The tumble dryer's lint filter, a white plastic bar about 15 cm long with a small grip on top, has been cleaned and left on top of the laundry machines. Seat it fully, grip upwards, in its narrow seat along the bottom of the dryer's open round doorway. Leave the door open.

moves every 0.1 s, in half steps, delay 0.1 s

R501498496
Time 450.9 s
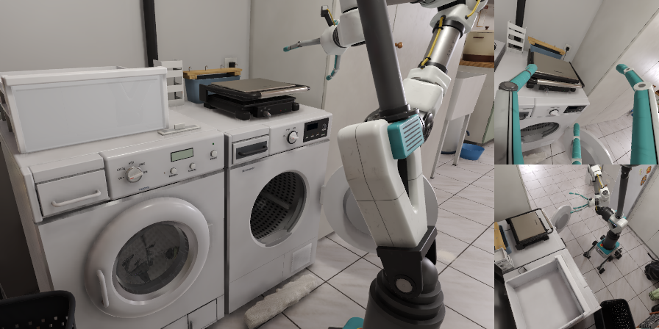C522 R555517535485524596599502515175t500404700i583548700m417548700e644478502

hold
R503496499499500502500
R506496502498502506500
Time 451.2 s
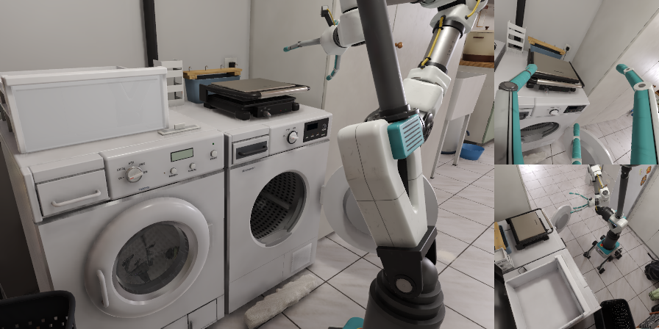C522 R555517535485524596599502515175t500404700i583548700m417548700e644478502

R511494506494504511500e519512506
R516492509493508517500e526516504
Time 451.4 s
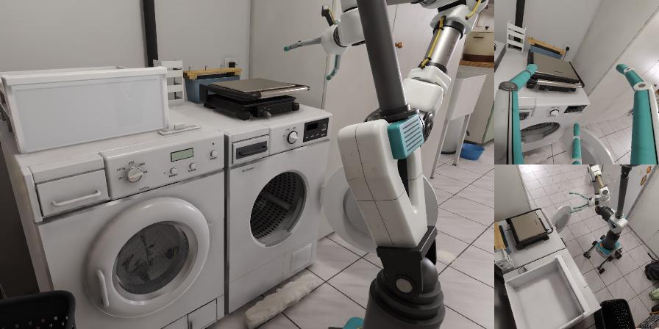C522 R556517536485525596599505514175t500404700i583548700m417548700e645479503

R521490513491508522500e537522503
R526490517487510527500e542530507
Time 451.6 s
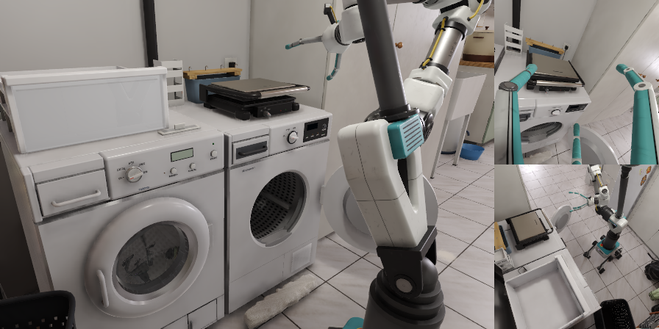C522 R557517537486527595599510512175t500404700i583548700m417548700e647479502

R529490522483512532500e550536508
R532490523481512538500e554542509
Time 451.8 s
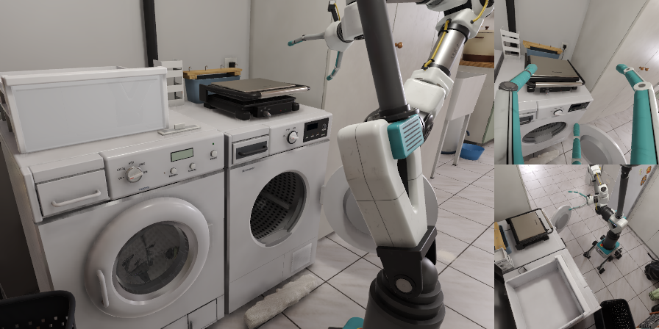C522 R560516539487530594598521507175t500404700i583548700m417548700e652483503

R536492526480514544500e558548510
R538492527478514548500e561556511
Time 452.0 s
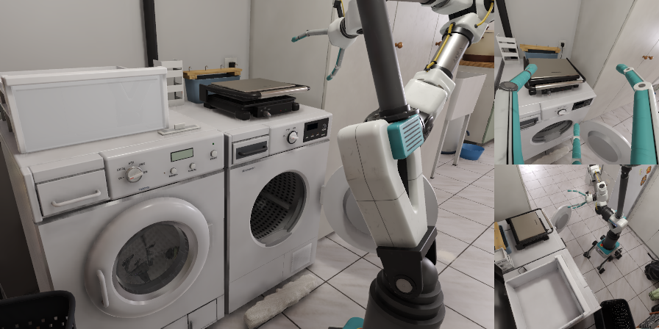C522 R563516542486535593594533502175t500404700i583548700m417548700e657487503

R539492529475516553500e563562514
R538496531471516556500e563570518
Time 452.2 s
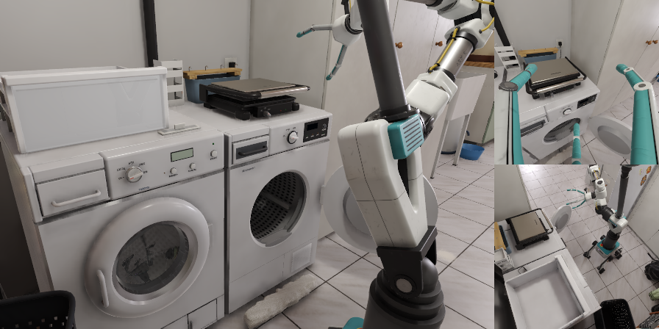C522 R565516544485538591590543497175t500404700i583548700m417548700e659489503

R535498534468516561500e562578522
R533498534466514565500e559586525
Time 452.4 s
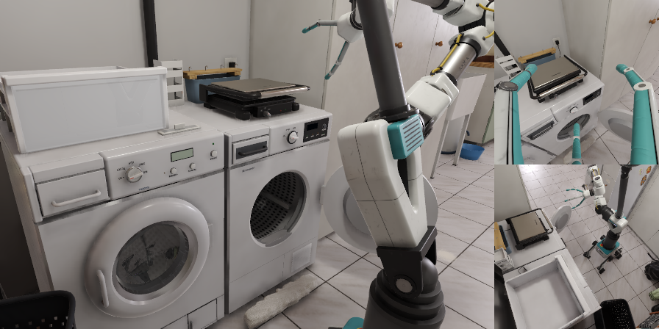C522 R568516547483543588581557488175t500404700i583548700m417548700e665494504

R529500535464514566500e556592529
R522502535461512569500e548598534
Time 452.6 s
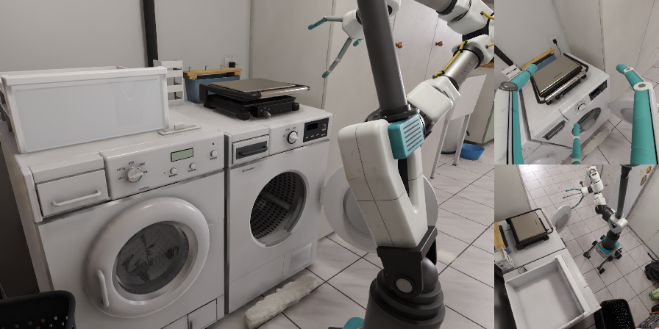C522 R571517550477549584568570478175t500404700i583548700m417548700e670501506

R514504534458512571500e540602540
R504504533456510572500e530606545
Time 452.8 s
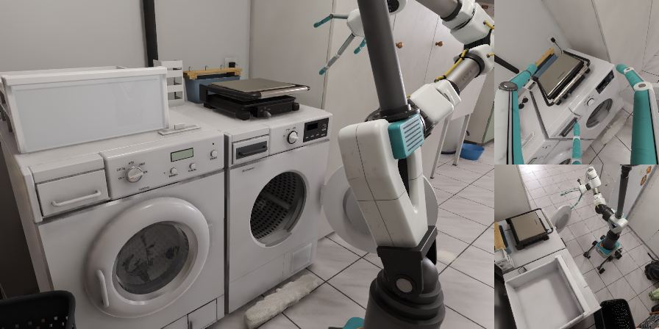C522 R572517552470553579552579467175t500404700i583548700m417548700e675509508

R494504532454508571500e519608550
R484500531452506571500e509608557
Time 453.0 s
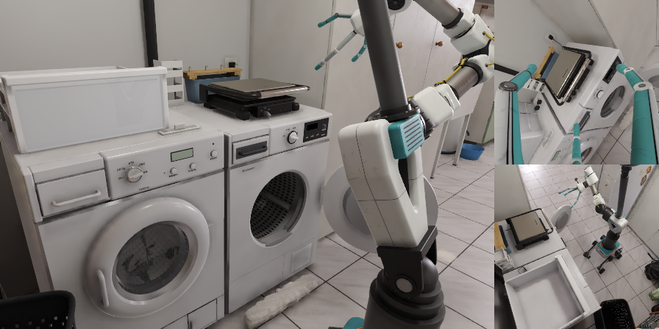C522 R572518556457557571528582451175t500404700i583548700m417548700e679522513

R474496527450504570500e496608564
R461492523447502567500e484602568
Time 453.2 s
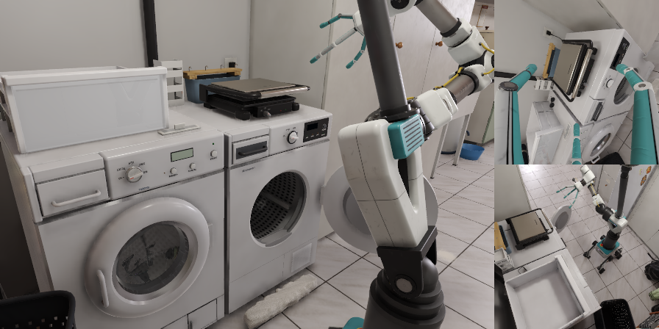C522 R569519558446557563511578439175t500404700i583548700m417548700e679530518

R448488519446498564500e468594572
R435482513444496562500e455584574
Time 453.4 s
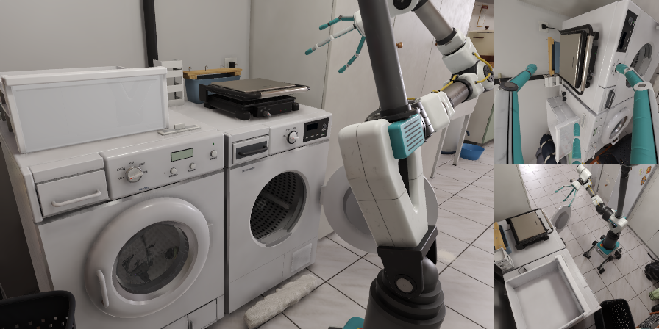C522 R565518560435554553496568426175t500404700i583548700m417548700e677538524

R427474506444492557500e444576576
R416464498443490553500e434558575
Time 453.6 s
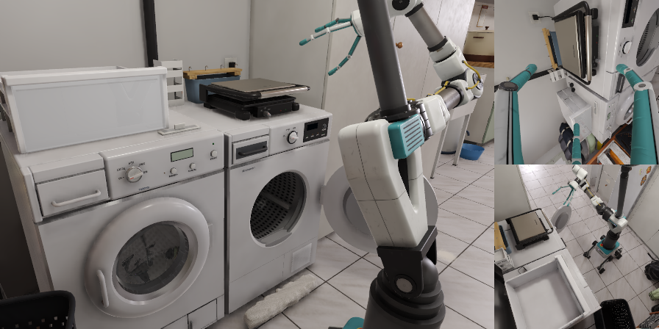C522 R558516560425550543487552416175t500404700i583548700m417548700e672545531

R406456491445488547500
R395454485448486538500
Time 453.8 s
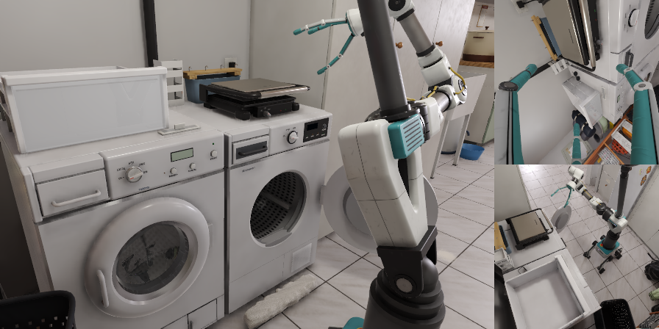C522 R550513559417545532484535408175t500404700i583548700m417548700e665550538

R384466482454482525500
R372488486467478506500e387500569
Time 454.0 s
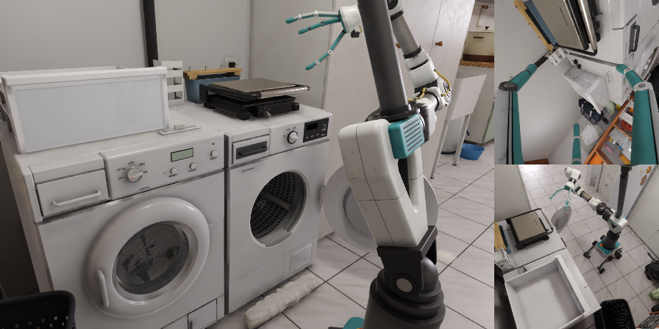C522 R543510557412542524485523404175t500404700i583548700m417548700e660551542

R367516489483476488500e405474547
R370532485497474476500e408464538
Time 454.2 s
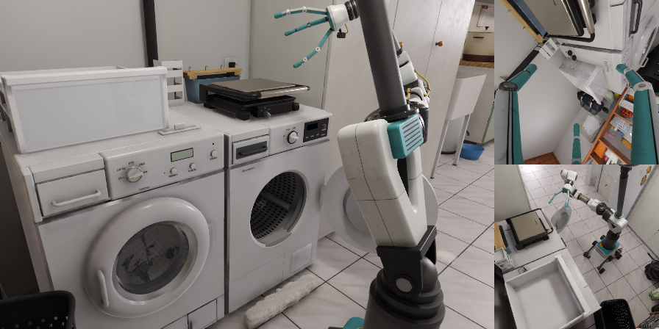C522 R532510556411543514491513401175t500404700i583548700m417548700e647553549

R368546478507472471500e385464538
R372554473513472466500e378470534
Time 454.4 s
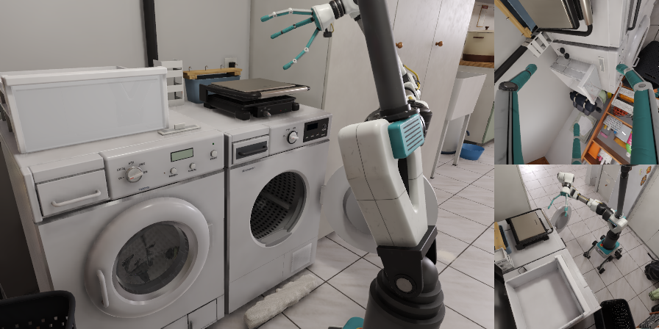C522 R518515554414551505503513401175t500404700i583548700m417548700e633547554

R379550463515474465500e374468527
R390544456517476466500e375462516
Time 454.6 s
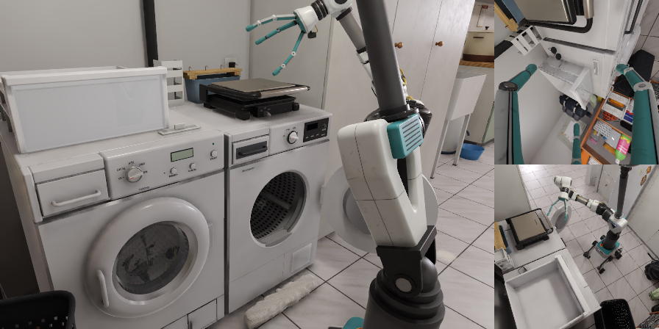C522 R510519552418558501510516402175t500404700i583548700m417548700e628546556

R396544452519478466500e380458507
R405540450519478466500
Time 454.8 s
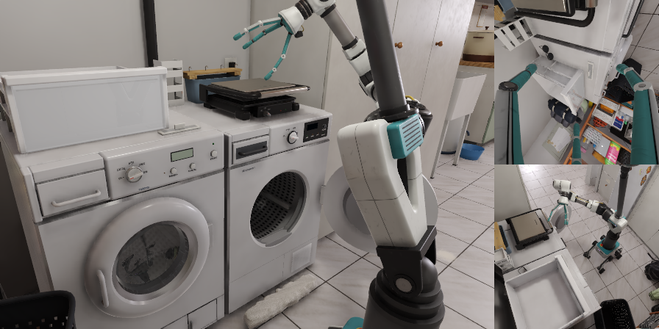C522 R499525547427568498521520404175t500404700i583548700m417548700e611540558

R414538447521480467500
R422534448522482469500
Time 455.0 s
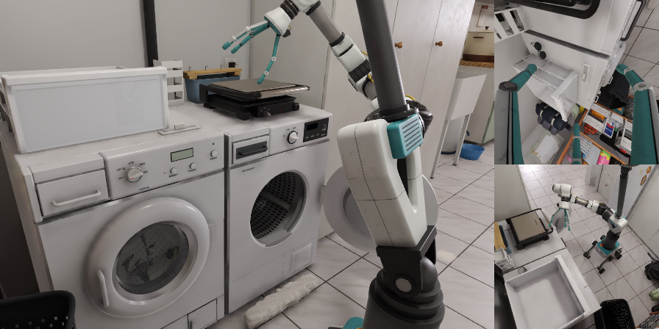C522 R492529543434575498530523407175t500404700i583548700m417548700e601536557

R432530449522484469500e409458481
R442524452522484471500e417458477
